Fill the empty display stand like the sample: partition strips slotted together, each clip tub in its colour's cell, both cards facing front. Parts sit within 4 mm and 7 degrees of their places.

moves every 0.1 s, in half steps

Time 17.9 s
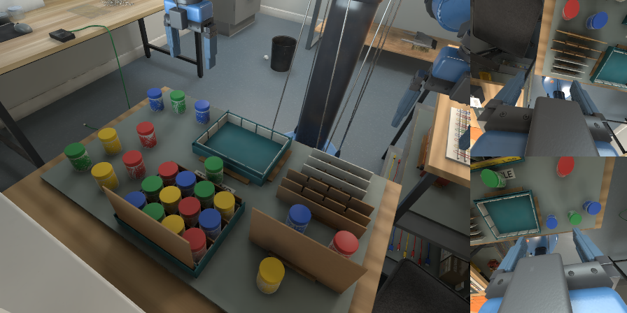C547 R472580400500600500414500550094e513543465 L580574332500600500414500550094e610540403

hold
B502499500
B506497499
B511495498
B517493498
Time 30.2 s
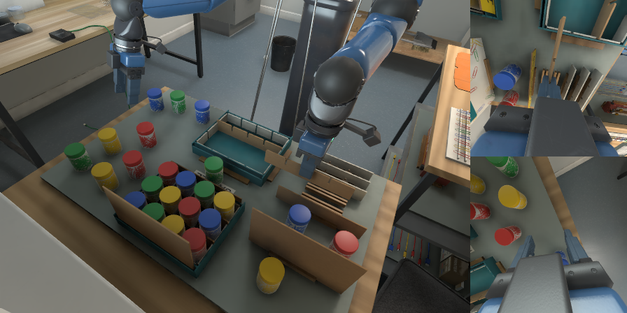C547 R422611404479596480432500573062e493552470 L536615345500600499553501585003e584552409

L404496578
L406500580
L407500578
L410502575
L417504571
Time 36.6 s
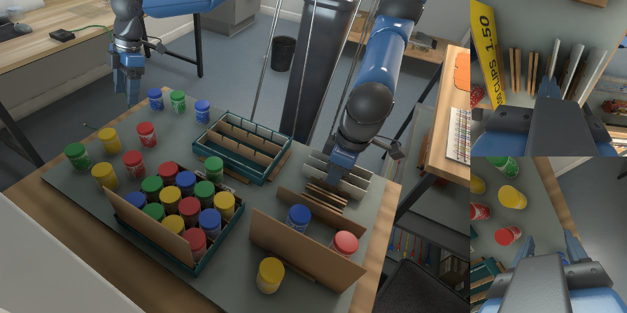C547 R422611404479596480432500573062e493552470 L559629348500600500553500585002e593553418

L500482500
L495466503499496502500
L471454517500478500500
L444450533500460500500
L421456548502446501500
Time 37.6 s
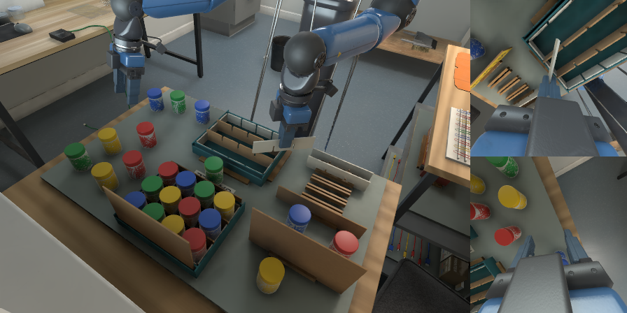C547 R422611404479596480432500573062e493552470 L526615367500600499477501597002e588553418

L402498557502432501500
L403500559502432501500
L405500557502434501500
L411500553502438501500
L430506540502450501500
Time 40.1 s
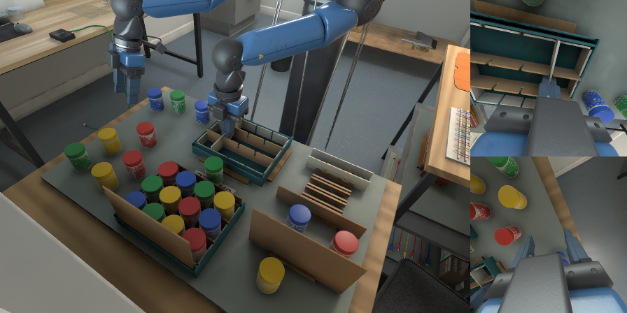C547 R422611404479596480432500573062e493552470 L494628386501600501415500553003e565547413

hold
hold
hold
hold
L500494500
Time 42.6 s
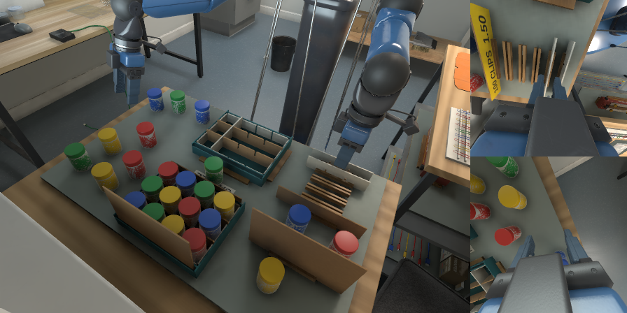C547 R422611404479596480432500573062e493552470 L563618355500600500553500585020e598554427

L500522500
L500544500
L500548500
L500542500498500499480
L500526500
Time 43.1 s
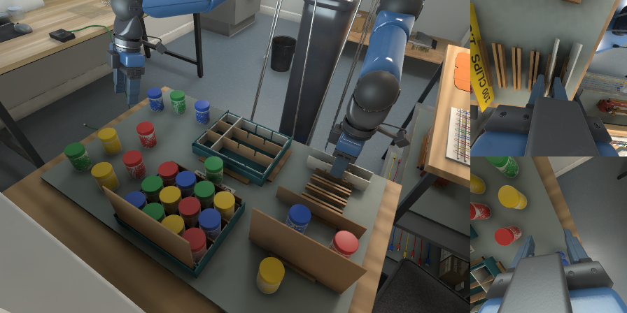C547 R422611404479596480432500573062e493552470 L563628355500600500553500585020e597554426

hold
hold
hold
hold
hold
hold
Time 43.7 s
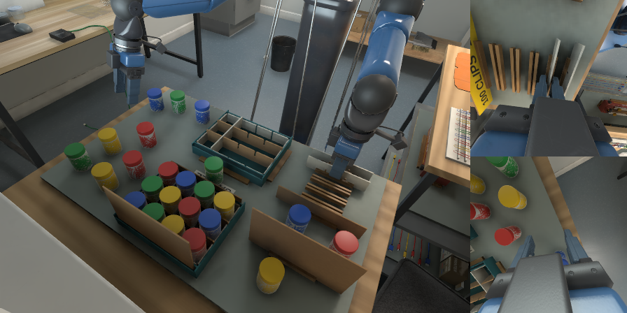C547 R422611404479596480432500573062e493552470 L563629355500600500553500585005e597554426

hold
hold
L500496500
L500482500
L496466502500498500500
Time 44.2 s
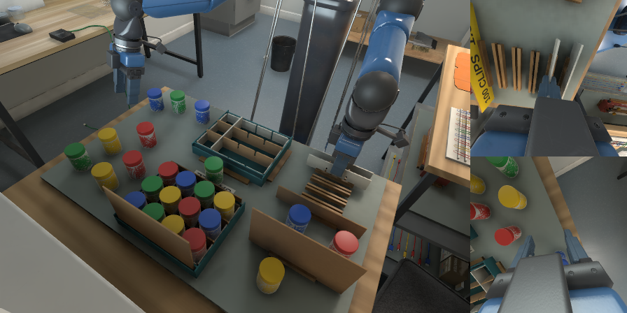C547 R422611404479596480432500573062e493552470 L563626355500600500552500585002e597554426

L473458513500480500500
L446456525502458501500
L427460532502444501500
L417466534500436500500
L413478535500434500500
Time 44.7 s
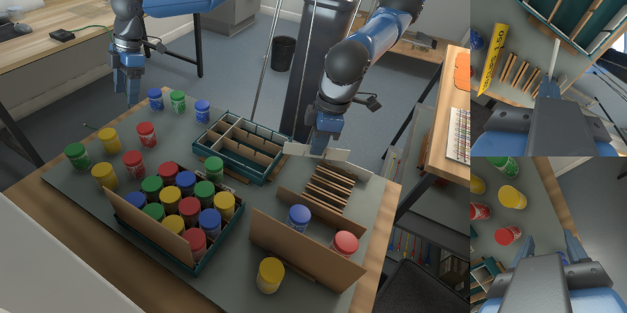C547 R422611404479596480432500573062e493552470 L546616362501600499509501600002e597554425

L413490535502432501500
L415496537502432501500
L412498537502432501500
L412500537500432503500
L413500535500432503500
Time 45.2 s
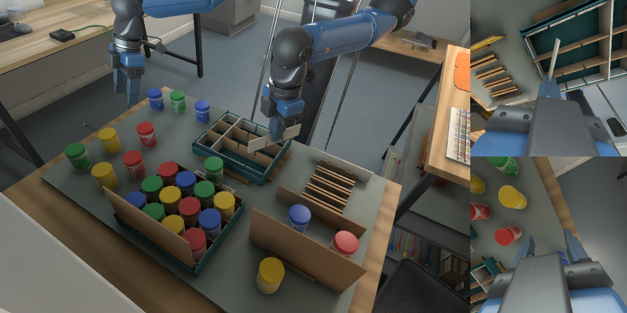C547 R422611404479596480432500573062e493552470 L522615372500600500447501585002e588553418

L416498535502434501500
L421500535500438500500
L439506527500452500500
L459512517502466501500
L479508508500482503500
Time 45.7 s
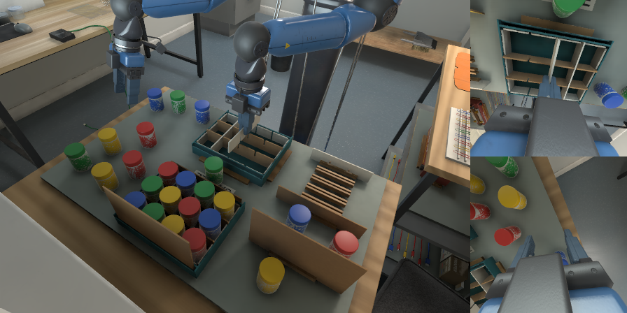C547 R422611404479596480432500573062e493552470 L505616379501600500416501555002e577551414

L495502503
hold
hold
L500512500501500498500
L500522500503500497500
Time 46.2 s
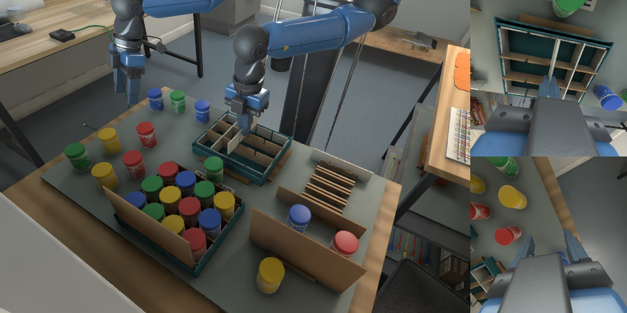C547 R422611404479596480432500573062e493552470 L505618379501600501415500553002e576551414

L500526500
L500524500
hold
L500502500
L500500500
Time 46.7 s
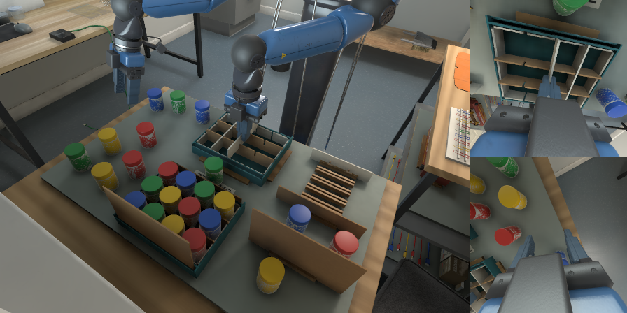C547 R422611404479596480432500573062e493552470 L505622379501600501415500553002e575550414

hold
L500502500
L500512500
L500524500
L502528501
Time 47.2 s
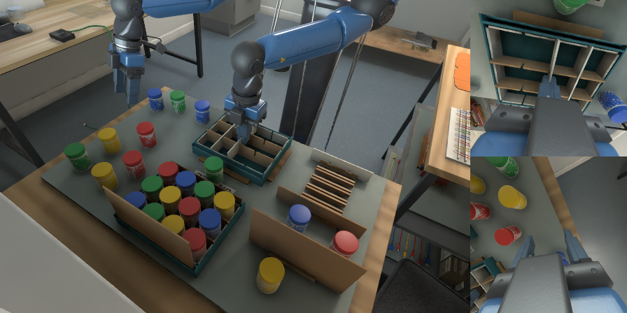C547 R422611404479596480432500573062e493552470 L505626379501600501415500553002e574550413

L500524500500500500513
L500514500
hold
hold
L498496499
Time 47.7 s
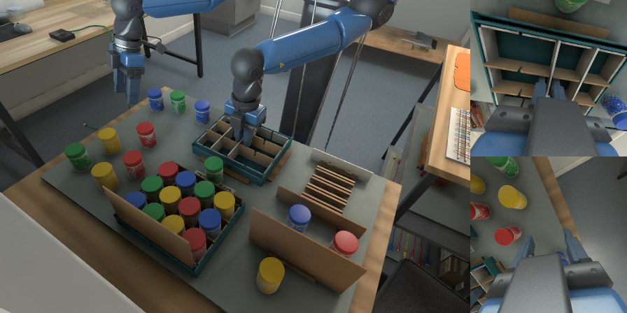C547 R422611404479596480432500573062e493552470 L505629379501600501415501553015e573550413

L500472500
L506452500499502502500
L531454492499520502500
L560466483500542500503
L581480478500558500500
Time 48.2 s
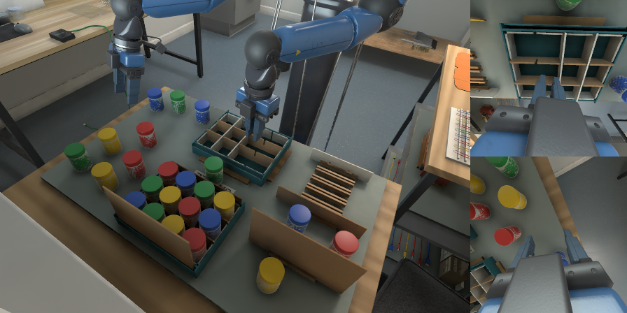C547 R422611404479596480432500573062e493552470 L513619377500600500428500570015e580552416

L591492476500564500505
L593496473500566500500
L593496473498568499500
L593496476498568499500
L593496476500568500500
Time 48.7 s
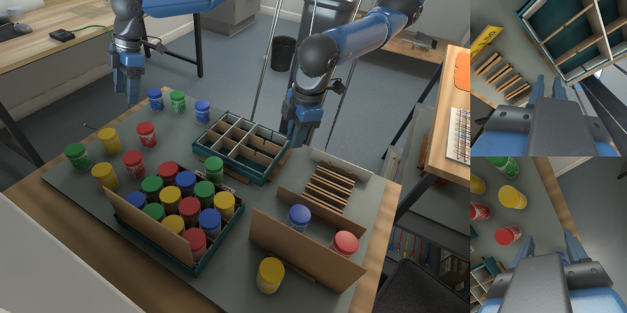C547 R422611404479596480432500573062e493552470 L539617370500600500484500599020e596554424

L595496474500568500500
L593498473498568499500
L589498474498566499500
L585498476498560499500
L567502481500548497500
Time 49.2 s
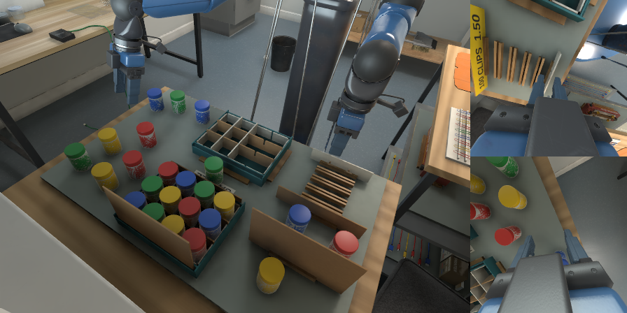C547 R422611404479596480432500573062e493552470 L563617363499600500543500590020e601553433

L546508487500534497500
L525508493500518500500
hold
hold
hold
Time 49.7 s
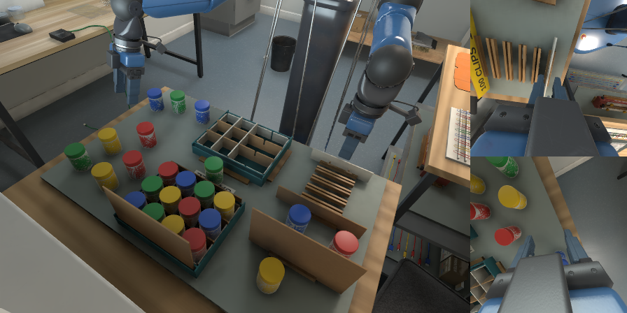C547 R422611404479596480432500573062e493552470 L568618362500600500553500585020e601553435

L500522500498500499500
L500544500
L500550500
L500544500500500500480
L500526500
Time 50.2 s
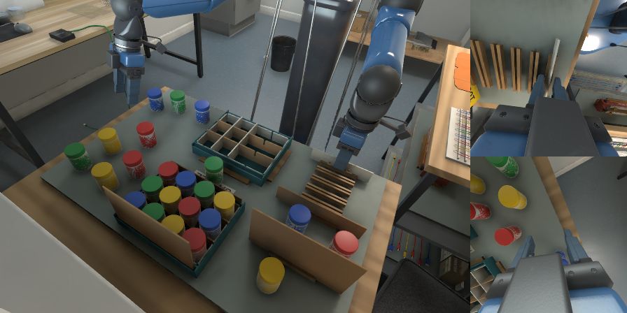C547 R422611404479596480432500573062e493552470 L568629362500600500553500585020e600553433

hold
hold
hold
hold
L500496500
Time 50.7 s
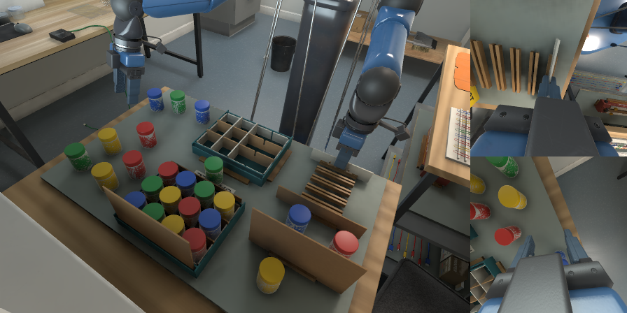C547 R422611404479596480432500573062e493552470 L568629362500600500553500585002e600553433

L500482500
L496468502500496500500
L475460507500478500500
L451460510500458500500
L433466513500444500500
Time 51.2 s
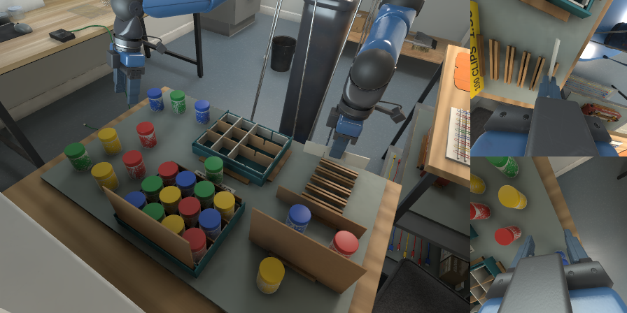C547 R422611404479596480432500573062e493552470 L562621363500600499538500592002e601553433

L426474515500436500500
L423478515502432501500
L423482515502432501500
L423488515500434500500
L423496518500432500500
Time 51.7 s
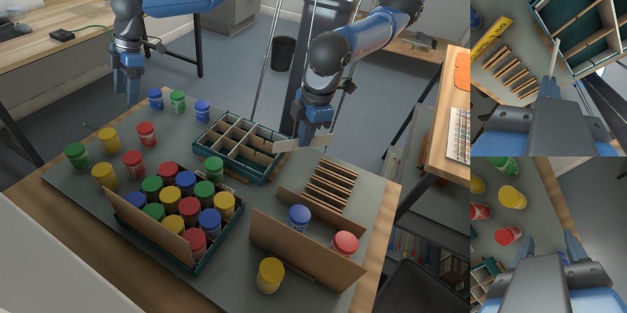C547 R422611404479596480432500573062e493552470 L541615367501600500477501597002e596554424

L425498516500432503500
L423498515500432503500
L426498515499434502500
L431500514500438500500
L447506512502452501500
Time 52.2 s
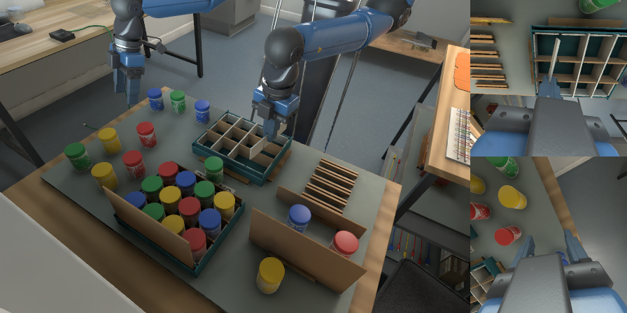C547 R422611404479596480432500573062e493552470 L519615372501600500421501562002e586553417

L461512508502466501500
L480508504499482502500
hold
hold
hold
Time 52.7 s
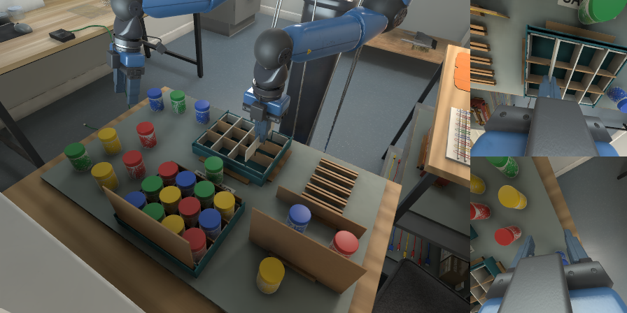C547 R422611404479596480432500573062e493552470 L515617373500600500415501552002e583552416

L500512500501500498500
L502524501
L500526500
L500522500
L500512500
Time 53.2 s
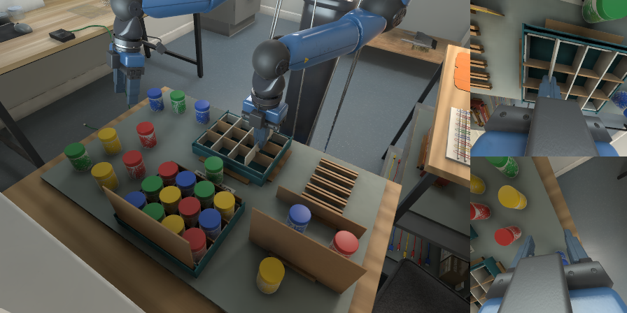C547 R422611404479596480432500573062e493552470 L515622373501600500415501552002e582552415

hold
hold
L500512500
L500526500
L500530500
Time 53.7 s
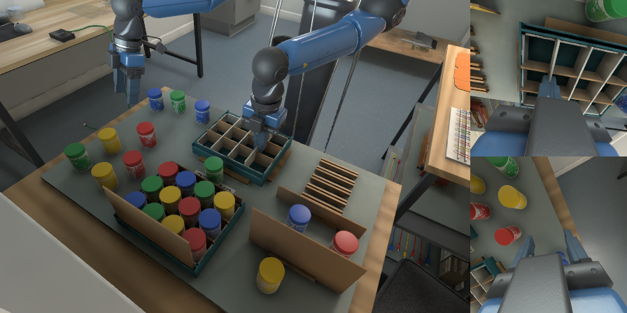C547 R422611404479596480432500573062e493552470 L516626373501600500415501552002e581552415

L500524500500500500513
L502514501
hold
hold
hold
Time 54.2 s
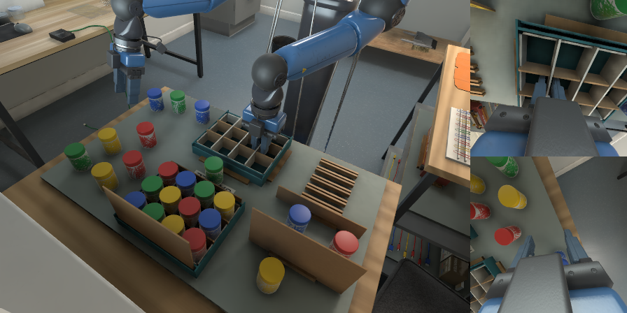C547 R422611404479596480432500573062e493552470 L516629373501600500415501552015e581552414

hold
L500494500
L500472500
R501498498 L500448494500500500511
R498494487501498498500 L499438467499500502500
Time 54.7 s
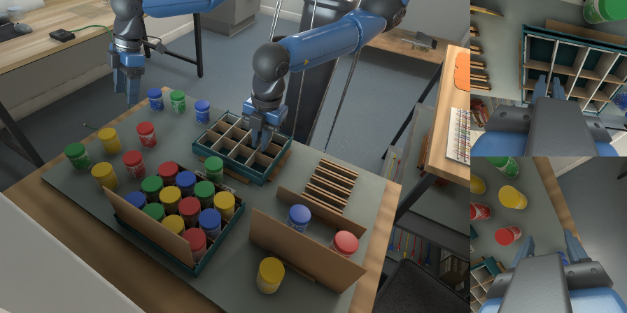C547 R422610404479596480432500573062e493552470 L516621371501600500415501553015e581552415

R494488473503494497500 L499438435496500505529
R490480457505490494500 L497446404493500505500
R488474447509486492500 L495454381490500505531
R486470440509484492500 L495456373490500505500
R486468437509484492500 L495456373490500505500
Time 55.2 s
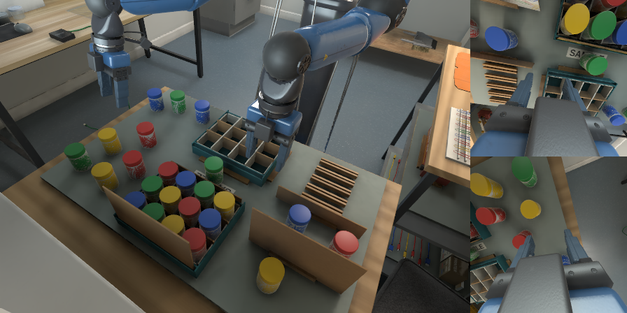C547 R419604390487598485423500564062e483548459 L515607342496600493415500553062e575549404

R486468437509484492500 L496456374489500506500
R488468441509486492500 L498456375489500506500
R490470448508488494500 L497456373489500506500
R490476457507488495500 L497460373489500506500
R494482468504492495500 L496468374489500506500
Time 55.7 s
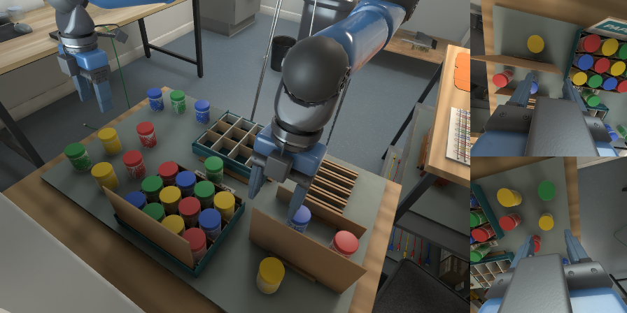C547 R416597376494599491416500554062e472538443 L514596307490598484415500553062e567539384

R496488478503494497500 L496474380489500506500
R498494490 L497480404492500506500
L497486436495500503500
L498494469496500502500
R500498503500500500500
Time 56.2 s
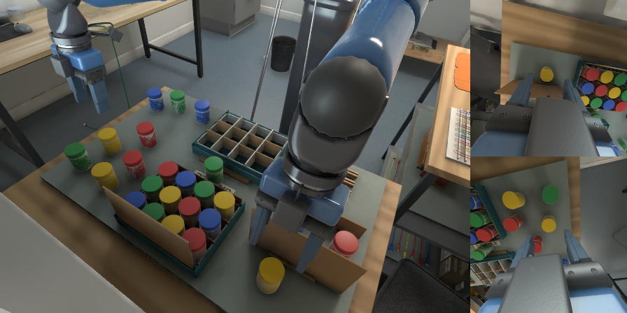C547 R416596374495600492415500553062e470536440 L514593287487597479415500553062e562526368

hold
L500498503
hold
L500502500
R500510500e498508499 L500510500e500508500
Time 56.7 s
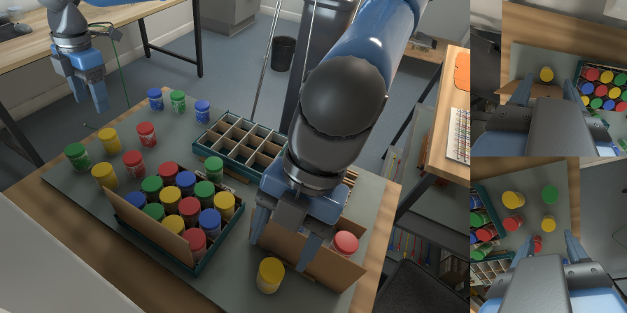C547 R416596374495600492415500553062e470536440 L514593287486597478415500553062e563526368

R500526500e498524499 L500524500e500526500
R500540500e498538499 L502540501e500538500
R500548500e500540500 L500550500e498540499
R500548500e500540500 L500548500e498538499
R500540500e500538500 L500540500e500540500
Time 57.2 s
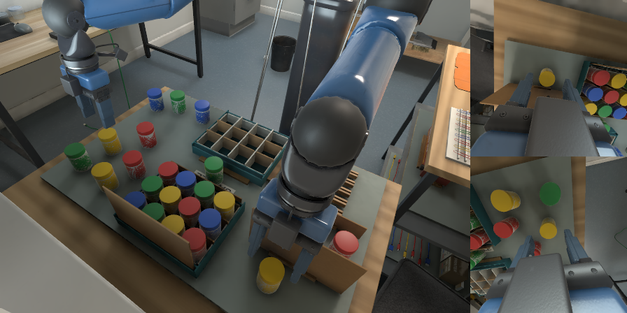C547 R416608374496600492415500553062e470545440 L514605288486597478415500553062e562535368

R500536500e498538499 L500536500e500540500
R502532501e500540500 L500532500e500540500
R502520501e500536500 L500520500e502538501
hold
hold
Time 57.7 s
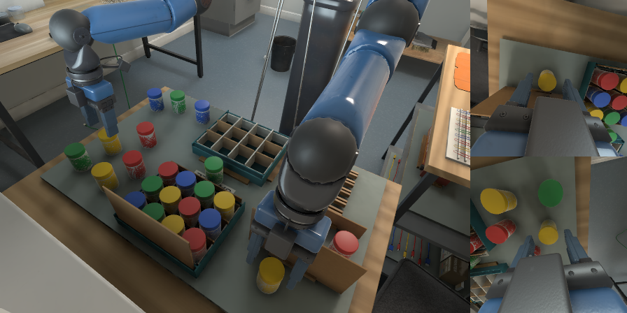C547 R416613374496600492415500553062e470554440 L514611287486597478415500553062e563545368

hold
hold
hold
R503518503
R506536502
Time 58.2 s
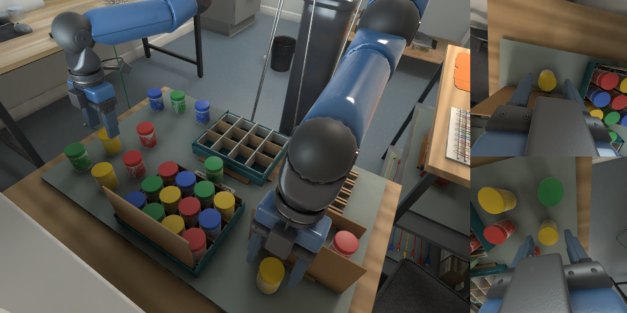C547 R416615374495600492415500553062e470554440 L514611288486597478415500553062e563544368

R506542502
R502534501500500500479
R500520500
R500506500
hold
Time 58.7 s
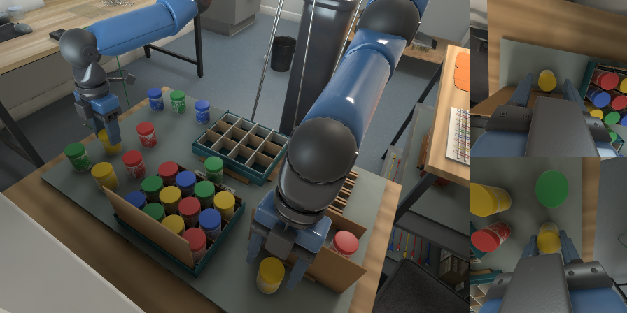C547 R417622374496600493415500553044e470554440 L514611287486597478415500553062e563544368

hold
R500500500500500500496
R502494501
R507468501
R517436502
R543414503
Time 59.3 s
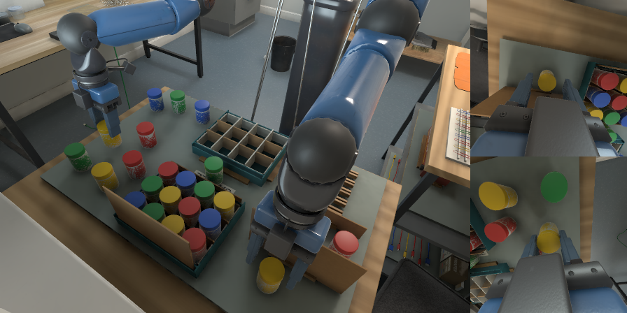C547 R419613374495600492415500553043e472555441 L513611287487597478415500553062e563544368

R571410507
R597434511 L502498501
R616466511
R625490512
R628502512
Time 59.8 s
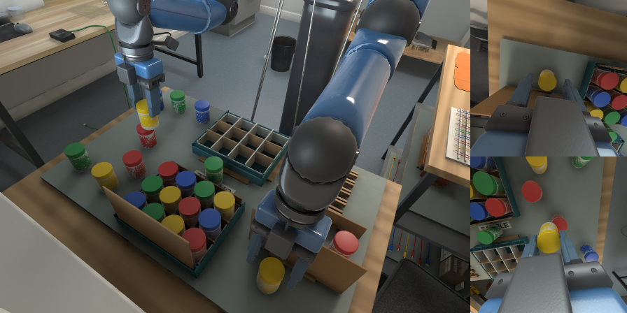C547 R448601377495600492415500553043e486563448 L514611288486597478415500553062e563544368

R628510512
R628514512
R628514512
R628514512
R625514512
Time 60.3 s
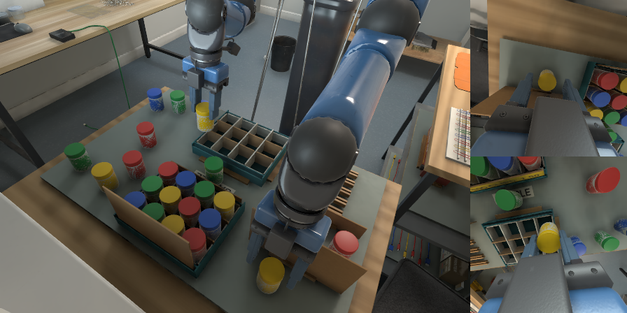C547 R479604380495600493415500553043e500569459 L514611288486597478415500553062e563544368

R616516511
R586522509
R553528504
R524520503
hold
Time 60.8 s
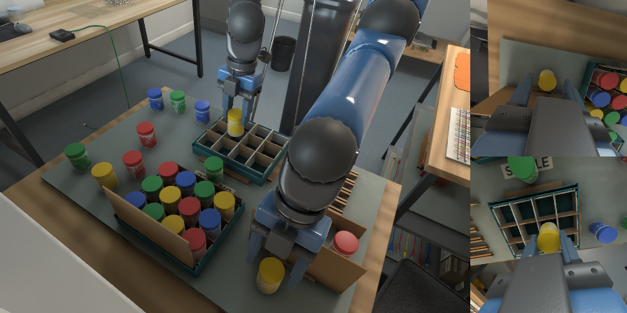C547 R499610383496600493415500553043e504570464 L514611288486597478415500553062e563544368

hold
R500500500
hold
hold
R503498500
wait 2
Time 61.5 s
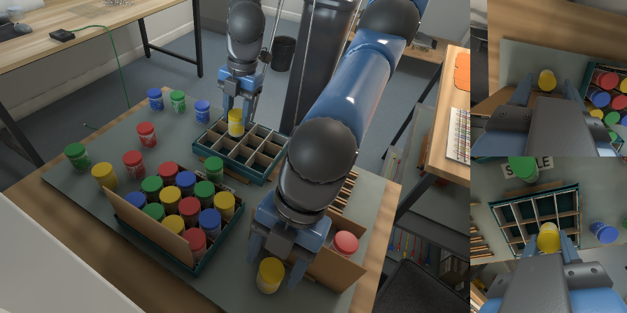C547 R499610382496600493415500553043e504570464 L514611288486597478415500553062e563544368

hold
R500522500 L500522503
R500544500 L500544503
R500554500 L500550503
R500550500500500500510 L500542500500500500479
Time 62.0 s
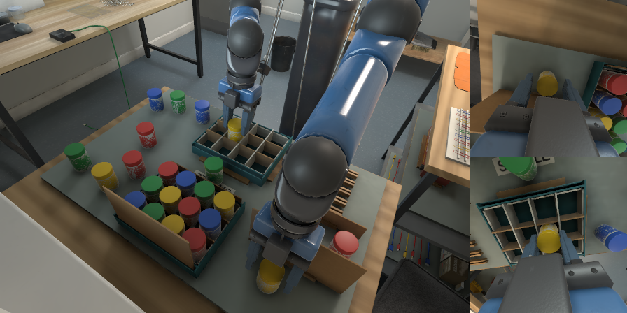C547 R499619382496600493415500553043e504570466 L514620288487597478415500553062e562543367

R499530502500500500508 L500524500
hold
hold
hold
hold
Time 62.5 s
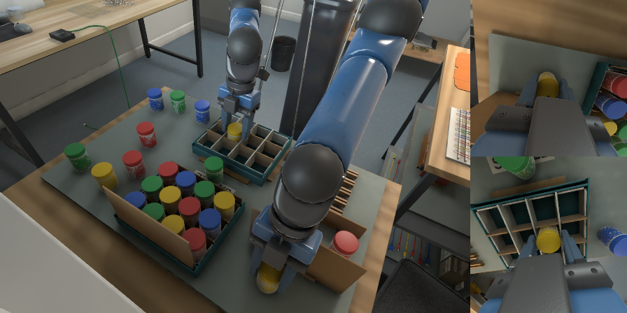C547 R499621382496600493415500553051e504570466 L514621288487597478415500553044e561541366

R500494500 L500494500500500500496
R500470500 L500466500
R497446503500500500505 L500430503
R480434520 L499396507
R457438542500500500509 L498376511
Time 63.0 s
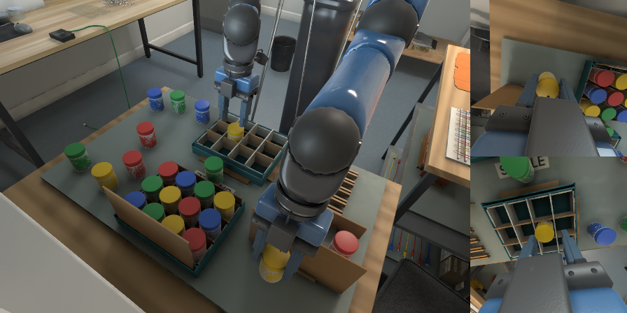C547 R496610385496600493415500553052e504570466 L514604289486597478415500553044e563545370

R435464562 L496372523
R420490573500500500504 L494382540
R413502578 L489422576
R413504578 L483466610
R414504579 L481502627
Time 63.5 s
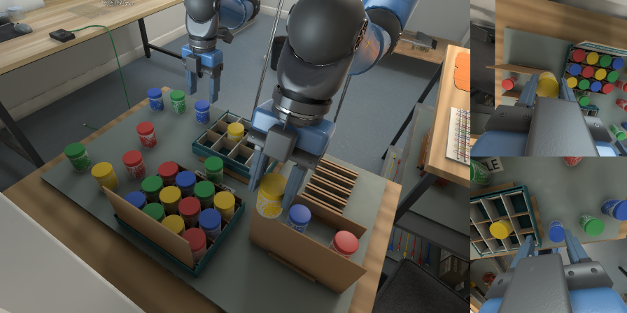C547 R474607405496600492415501553062e504572480 L510583308486597478415500553044e563552379

R414502579 L483522629
R417506576 L483540626
R425512567 L482550623
R449524546 L482556620
R475532523 L482556617
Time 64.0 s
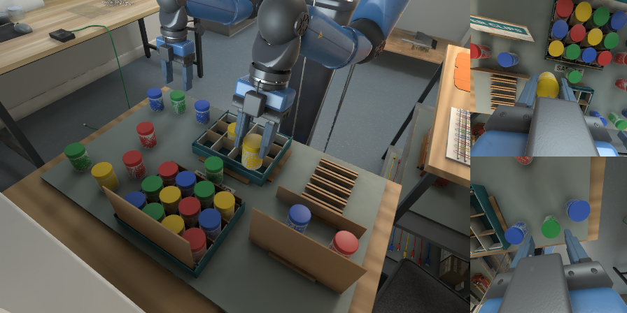C547 R456611421496600492415501552062e508572485 L505595342487597478415500553044e570565401

R491524508 L483554616
L486552607
L492550576
L496544541
R500500500 L497528516
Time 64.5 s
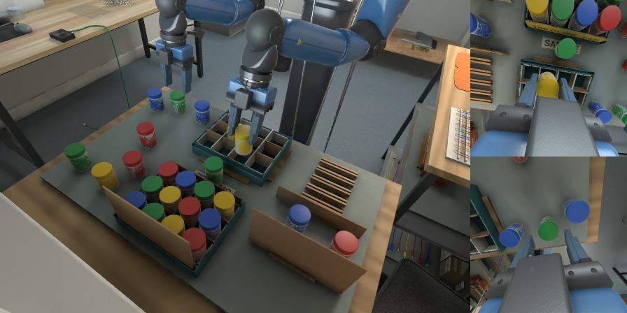C547 R455613422496600493415500553062e508571485 L502608363487597478415500553044e578569414

hold
L500500500500500500500
hold
R502502501 L502502501
R502518501 L500522500
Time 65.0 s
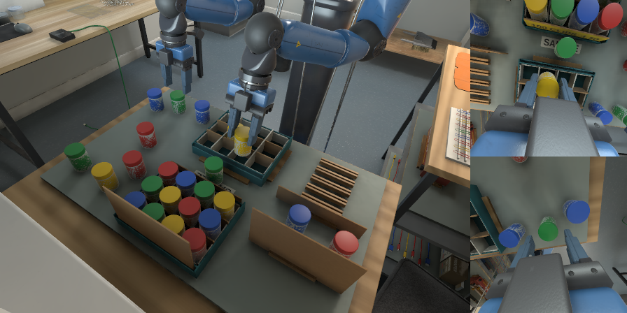C547 R455614422496600493415500553062e508571486 L502610363487597478415500553044e578569414

R502534501 L498544499
R503538500 L498552499
R501534498500500503479 L500548500499500502510
R500520500 L502528501499500502508
R500506503500502500500 L502508501
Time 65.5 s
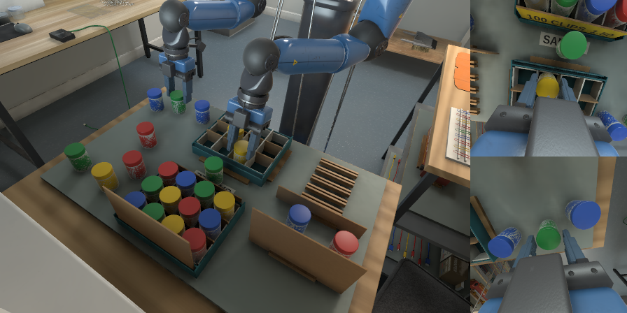C547 R455622422495600493415499553048e510571487 L502621363486596478415500553052e580570415

hold
R500500500
hold
R501494498500498500496 L500496500
R503472497 L500478500
